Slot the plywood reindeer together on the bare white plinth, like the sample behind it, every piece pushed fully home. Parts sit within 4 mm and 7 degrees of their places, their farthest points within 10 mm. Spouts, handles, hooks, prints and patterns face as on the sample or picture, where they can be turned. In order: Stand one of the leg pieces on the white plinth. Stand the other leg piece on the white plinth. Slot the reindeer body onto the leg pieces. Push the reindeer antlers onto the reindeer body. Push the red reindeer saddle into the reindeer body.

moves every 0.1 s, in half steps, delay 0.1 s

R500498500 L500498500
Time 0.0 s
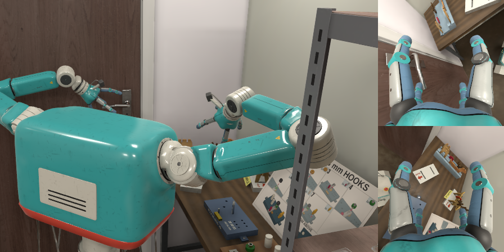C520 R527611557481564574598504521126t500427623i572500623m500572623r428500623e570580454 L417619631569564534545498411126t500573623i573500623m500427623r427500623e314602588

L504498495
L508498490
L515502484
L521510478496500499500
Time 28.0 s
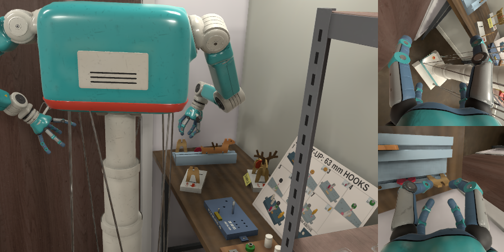C520 R497658660466594493421476556045t500471623i529500623m500529623r471500623e537594596 L375645603566570527564428528126t500573623i573500623m500427623r427500623e305570536

hold
hold
hold
hold
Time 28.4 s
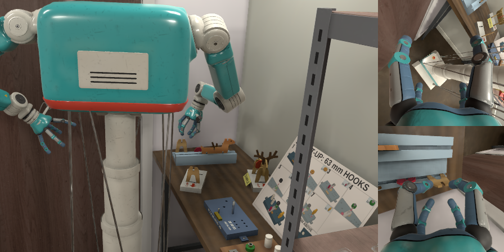C520 R497658660466594493421476556045t500471623i529500623m500529623r471500623e537594596 L375645603566570527564428528126t500573623i573500623m500427623r427500623e305570536

R497504497t500505500i495500500m500494500r505500500
R495512496
R491520495t500505500i495500500m500494500r505500500
R491524496t500505500i495500500m500494500r505500500
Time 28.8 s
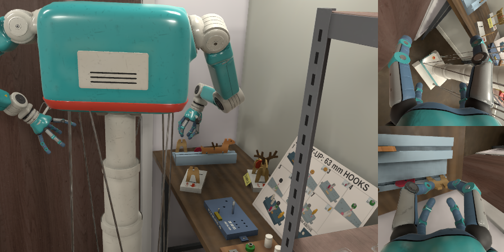C520 R496660659466594493421476556035t500476623i525500623m500524623r475500623e536594596 L375645603566570527564428528126t500573623i573500623m500427623r427500623e305570536

R491524496t500505500i495500500m500494500r505500500
R491522496t500505500i495500500m500494500r505500500
R493520497t500505500i495500500m500494500r505500500
R494518498t500505500i495500500m500494500r505500500
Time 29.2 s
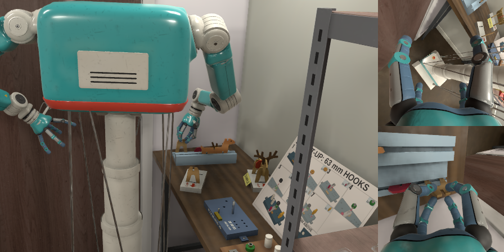C520 R494666659466594492420476556023t500482623i519500623m500518624r480500623e533595597 L375645603566570527564428528126t500573623i573500623m500427623r427500623e305570536

R494512498t500505500i495500500m500494500r505500500
R496508499t500505500i495500500m500494499r505500500
Rt500505500i495500500m500494499r505500500
Rt500505500i495500500m500494500r505500500
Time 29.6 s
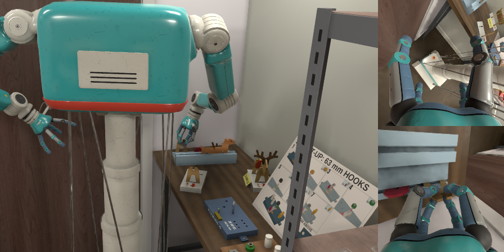C520 R493669659466594493420476556011t500488623i514500623m500512623r486500623e532595597 L375645603566570527564428528126t500573623i573500623m500427623r427500623e305570536

Rt500501500i494500500m500499500r506500500
Rt500502499i498500499m500498499r502500499
Rt500514492i481500488m500479487r519500488
Rt500526481i466500471m500465470r533500472
